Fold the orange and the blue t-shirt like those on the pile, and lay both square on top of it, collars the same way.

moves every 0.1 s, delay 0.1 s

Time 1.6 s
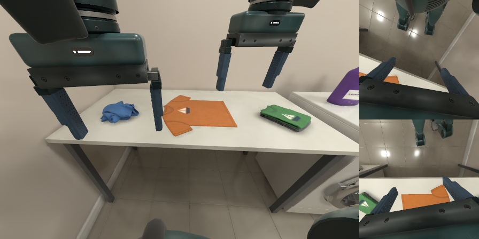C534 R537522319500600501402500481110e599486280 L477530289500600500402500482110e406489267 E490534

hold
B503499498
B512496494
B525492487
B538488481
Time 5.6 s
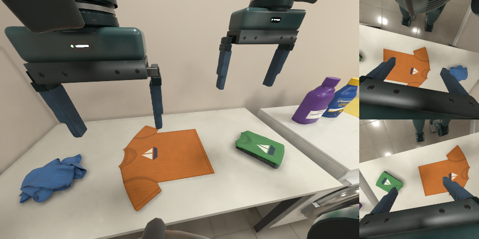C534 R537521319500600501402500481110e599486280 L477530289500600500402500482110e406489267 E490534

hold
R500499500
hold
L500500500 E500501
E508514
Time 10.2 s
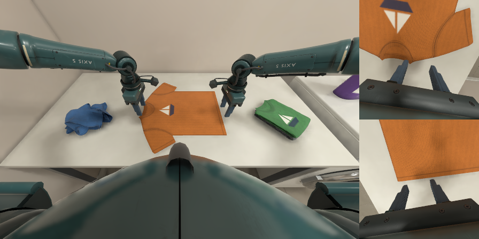C552 R553604347500600500491500600052e603518300 L456604346500600500494500400052e403517301 E500552

R501528501500507500500 L496530502500494500500
R501519500 L497519501500496500500
R500507500500501500497 L499506500501498500497
R500500499 L500500499501500500497
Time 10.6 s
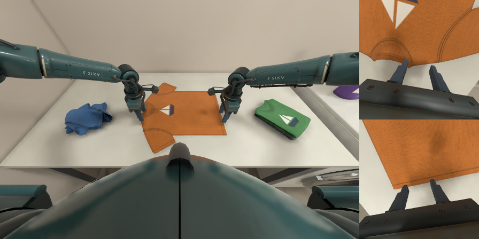C552 R553614348500600500499500600051e602525302 L455614347500600500501500400051e405522303 E500552

hold
hold
hold
R500504500 L501504499
R500509499 L501509498
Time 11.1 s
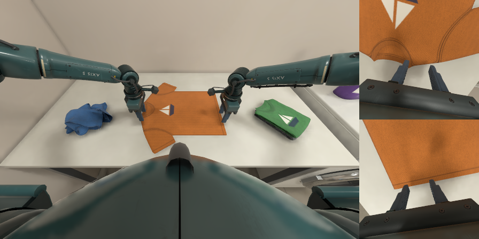C552 R553614348500600500499500600049e602525302 L455614346500600500501500400049e404522303 E500552

R500512498 L501512498
R500512498 L501511499
R500511498 L501511498
R500511498 L501511497e498509500
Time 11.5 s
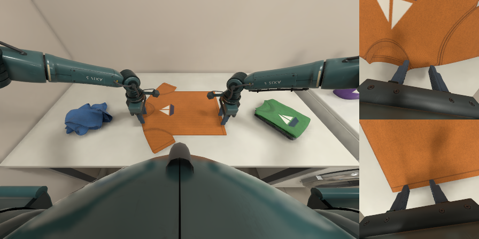C552 R553619347500600500499500600049e602527303 L455618346500600500501500400049e405524303 E500552

R500506499 L501507498
R500502499
hold
hold
R500505499 L501505500
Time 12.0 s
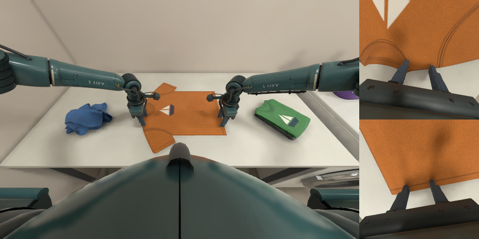C552 R553621346500600500499500600049e601529303 L455621345500600500501500400049e405527304 E500552

R499509498 L501509499
R499508498 L501508499
hold
hold
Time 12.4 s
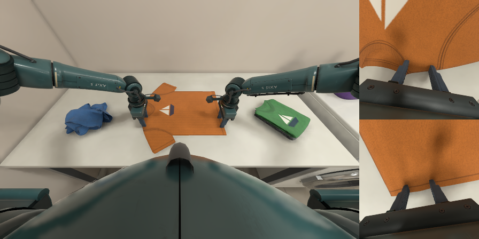C552 R553623346500600500499500600049e601530303 L456623345500600500501500400049e406528304 E500552

hold
L500502500
L500503500
hold
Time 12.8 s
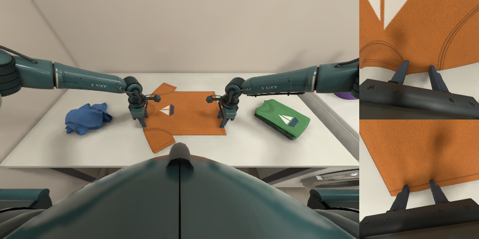C552 R553623346500600501499499600049e601530303 L456624345500600500501500400049e406529304 E500552

hold
hold
L500501500
L500503500
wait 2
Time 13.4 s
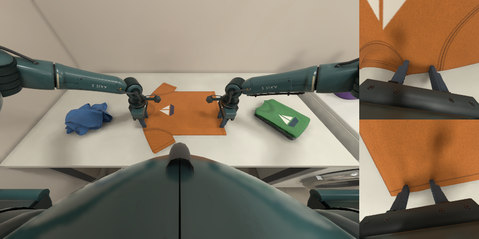C552 R553623346500600501499499600049e601530303 L456625345500600500501500400049e406529305 E500552

L500503500
L500504500
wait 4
R500503499499500500494 L500503500499500500494
R500502499499500500490 L500502500499500500490
hold
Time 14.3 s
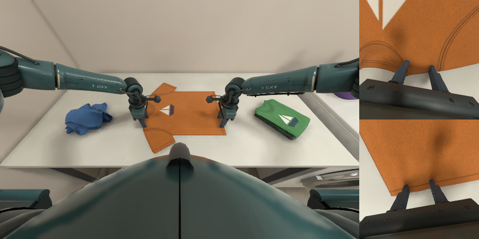C552 R553623346500600501499499600049e601530304 L456625345500600500501500400048e406529305 E500552

hold
L499502500
R500502500500500500493 L499502500500500500494
hold
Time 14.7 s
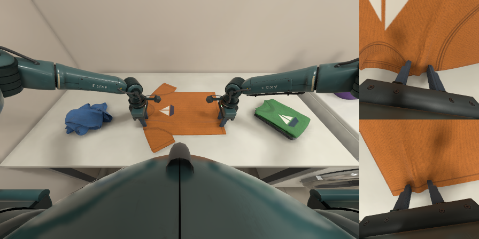C552 R553622346500600500499500600040e601530303 L456625345500600500501500400039e406529305 E500552

R500502499
hold
hold
R500502500499500500496 L500502500500499500495
hold
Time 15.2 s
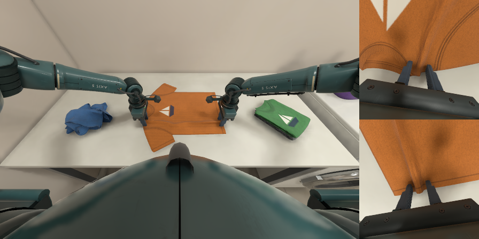C552 R552622346500600501499499600029e601529303 L456625345500600500501500400029e406529305 E500552

hold
hold
R500502499500500500495 L499502500499500500495
hold
hold
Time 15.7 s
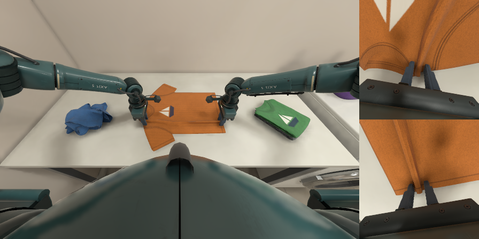C552 R552622346500600500499500600024e601530303 L456625345500600500501500400023e406529305 E500552

hold
R500502500500500500495 L500502499500500500495
hold
hold
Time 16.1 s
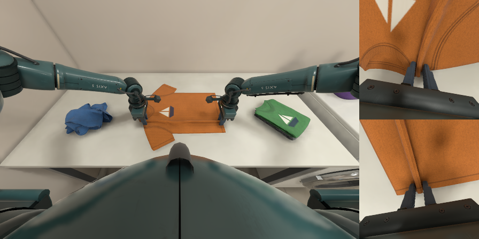C552 R552622346500600501499499600019e601530303 L456625345501600500501500400018e406529304 E500552

hold
R501502500499500500494 L499502500500500501495
hold
R500502499
R500502499500500500500
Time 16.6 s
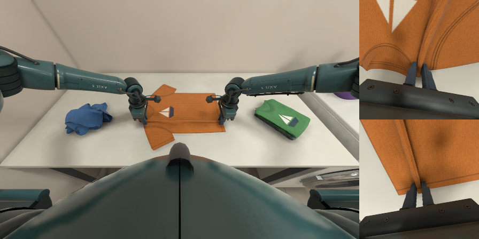C552 R552622346500600500499500600013e601530304 L456625345500600501501501400014e406529305 E500552

hold
hold
R500502500500500500496 L500502500499500500495
hold
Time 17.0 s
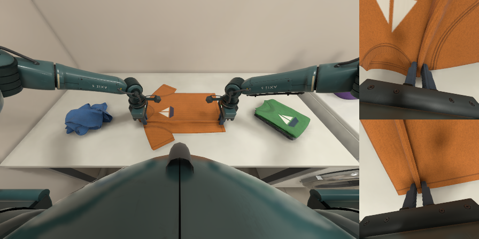C552 R552622346500600500499500600013e601530303 L456625345500600501501501400014e406529305 E500552

hold
L499502500500500500500
R501502500499500500497 L499502500500500500497
hold
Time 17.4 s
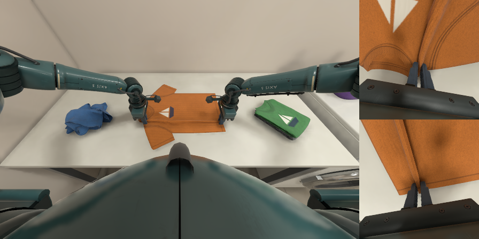C552 R552622346500600500499500600006e601530303 L456625345500600500501500400005e406529305 E500552

R500502500500500500503 L500502499500500500503
hold
R500502500500500500495 L500502500500500500495
hold
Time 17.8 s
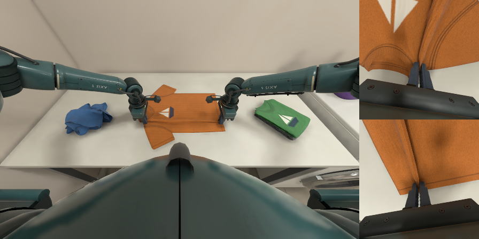C552 R552622346500600500499500600006e601530303 L456625345500600501501501400005e406529304 E500552

hold
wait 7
R501498500 L499499500
R501495500 L499495500
R501492501 L499492501
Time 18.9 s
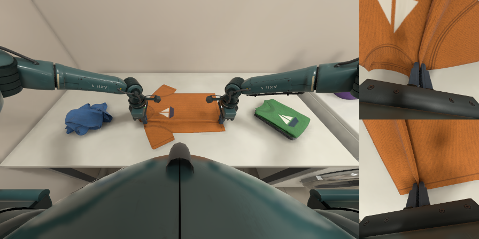C552 R553622346500600500499500600003e601529303 L456625345500600501501501400004e406529304 E500552

R500489502 L500489502
R500488502 L500488502
R500487503 L500487503
R500486504 L500486504
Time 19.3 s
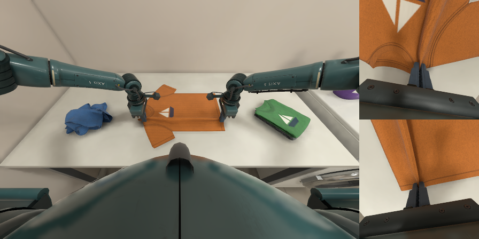C552 R553618346500600500499500600003e602527302 L456620345500600500501500400003e405527304 E500552

R500485505 L500485505
R500482506 L499483506
R501480508 L499480508
R500479509e497489500 L500478509
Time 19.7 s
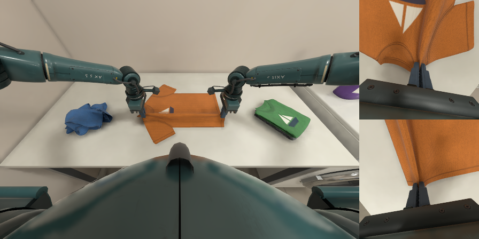C552 R553613348500600500499500600003e602525302 L456615347500600500501500400003e404524303 E500552

R500479510 L500478510
R500478511 L500478511e504489500
R500478512 L500478511
R500480511 L500480511
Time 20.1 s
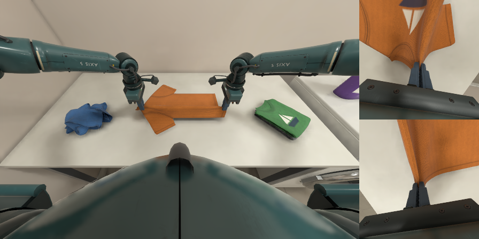C552 R553603352500600500499500600003e601520302 L455605351500600500501500400003e405520303 E500552

R500480512 L501481511
R500482512 L500482511
R500484511 L500482511
R500484511 L500483512
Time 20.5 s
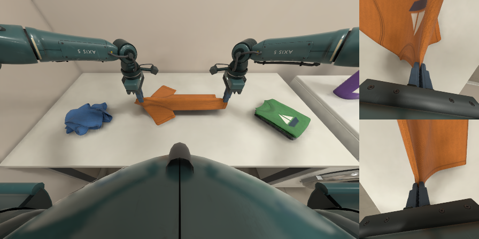C552 R553594357500600500499500600003e599518302 L456597356500600500501500400003e407517303 E500552

R501484512 L500484512
R500484513 L500484512
R500484513 L500485513
R500485514 L499485514
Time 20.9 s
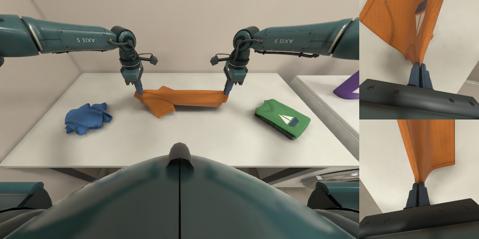C552 R553587362500600500499500600003e597516304 L455589361500600500501500400003e409516304 E500552

R500486514 L500486513
R500487514 L500486514
R500487513 L500487514
R500492508 L500492508
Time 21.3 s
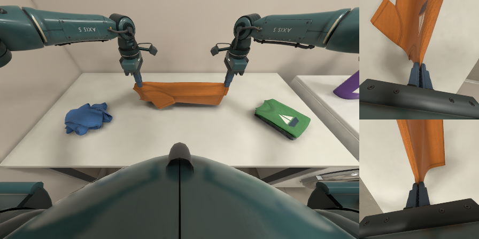C552 R553580368500600500499500600003e593515306 L455583367500600500501500400003e413515305 E500552

hold
L500500500
hold
hold
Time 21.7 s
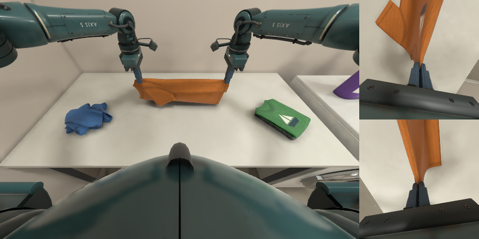C552 R552578370500600500499500600003e591515306 L455581369500600500501500400003e415515306 E500552

hold
hold
hold
hold
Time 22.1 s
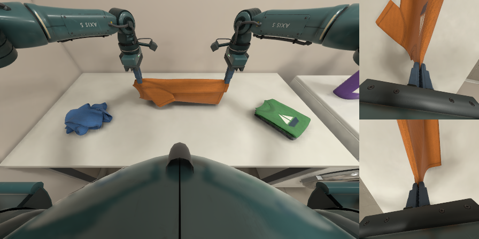C552 R552578370500600500499500600003e591515306 L455581369500600500501500400003e415515306 E500552

hold
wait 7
R500505497501500500500 L500504497
R500509494 L500509493501500500500
R501512491501500500500 L500512491
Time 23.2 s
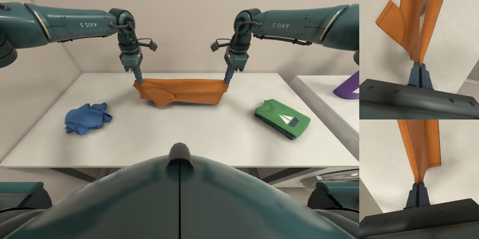C552 R552579370500600501499499600003e592515306 L455581369500600500501500400003e414515306 E500552

R500512490502500500500e509498495 L499512490502500500500
R500512489 L500512489
R500511489502500500500 L500512489502500500500
R500513488502500500500 L500513488502500500500
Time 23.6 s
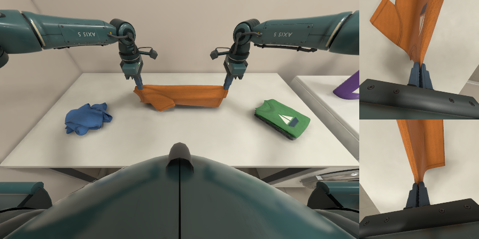C552 R552584366500600503499497600003e595515304 L455586365500600502501502400003e410515304 E500552

R500513487503500500500 L500513487503500500500e491497494
R500513486503500500500 L499513486503500500500
R500513485503500501500 L500513486503500500500
R500513484503500501500 L500514485503500500500
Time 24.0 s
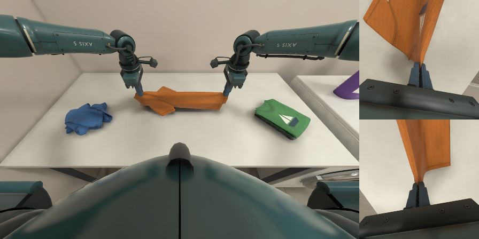C552 R553590360500600507499493600003e600516302 L455592359500600507501507400003e406515302 E500552

R500514484503500500500 L500515484503500500500
R500514484503500500500 L500514483503500500500
R500514483503500500500 L500514483503500500500
R500514482504500500500 L500515483504500500500
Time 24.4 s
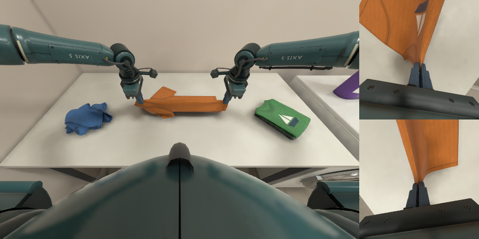C552 R553595355500599511499489599003e604517299 L456597354500599511501511401003e402515300 E500552

R500514482504500500500 L500514483504500500500
R500514483503500500500 L500514483503500500500
R500514483503500500500e510510494 L500514483503500500500e492507496
R500513483503500500500e510511494 L500513483503500500500e491512496
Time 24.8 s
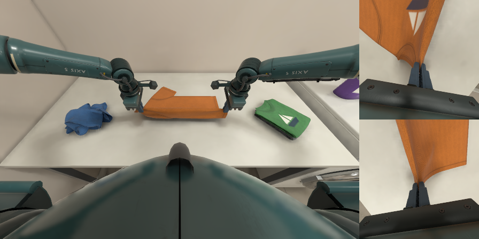C552 R553602346499599517499483599003e608518296 L456604345500599517501517401003e399516298 E500552

R500513483503500500500 L500513484504500500500e491511496
R500512484504500499500 L500512484504500500500e492509496
R500512484505500500500e509511493 L500512484505500500500e490512495
R500512484506500500500e512517491 L499512484506500500500e491516495
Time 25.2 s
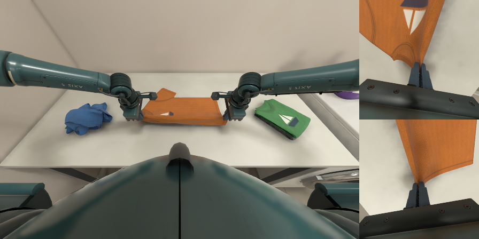C552 R553607339500598522499478598003e612522294 L456610338500598522501522402003e396521296 E500552

R501512484506500500500 L499512484506500500500e492516495
R500512484506500500500 L499512484506499500500e493512496
R500511484506500500500 L500512484506500500500e496508498
R500510484506500500500 L500511484505500500500e497510498
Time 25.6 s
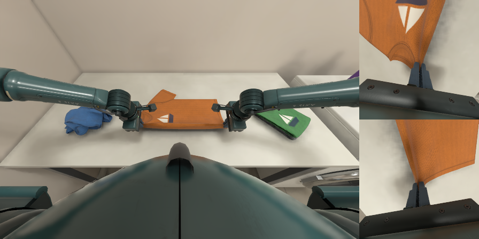C552 R553611334500596529499471596003e616527290 L456614332500596529501529404003e392527294 E500552

R500510484506500500500e507515493 L500510485505500500500e497510498
R500508485505500500500e507519491 L500508486506500500500e497511498
R500507487505500500500e506516492 L500507487506500501500e495516497
R500506488505500499500e503508497 L500506488505500501500e495518495
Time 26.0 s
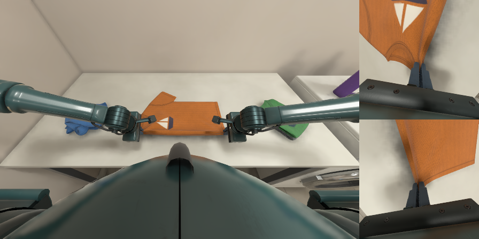C552 R553617326499592538499462592003e619534287 L456619325500593538501538407003e391531293 E500552

R500505489505500499500e503509496 L499506489505500500500e496516495
R500504489505500500500e503509495 L499505490505500500500e498512497
R500504490505500500500e503508495 L500503490505500500500e498510498
R500504490505499500500e503511494 L500503491505500500500
